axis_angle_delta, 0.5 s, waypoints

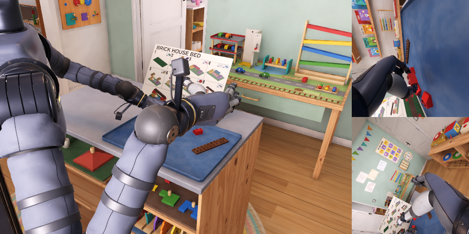R 443 -243 1174, 40 92 3, 90 -39 -19, 96, tips 15 -12 123, 21 106 124, 4 106 125, -13 107 122, -28 104 102. L 533 198 830, 75 17 -64, -22 98 0, 14, tips 15 -26 124, 16 -66 125, 7 -44 63, -10 -42 56, -22 -42 51. Base. Camera 123 -782 1421, 36 80 -47, 92 -40 2

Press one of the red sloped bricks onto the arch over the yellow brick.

right position: 0.0 0.1 0.0
left position: -3.1 19.6 2.6; rotation: -0.01 -0.03 1.00 4.5; gripper: 0.0; thumb: 0.2 -2.4 -0.7; index: 0.3 2.2 -0.8; middle: 0.0 0.0 0.0; ring: 0.0 0.1 0.0; little: 0.0 0.0 0.0
base: 0.0 0.0 0.0
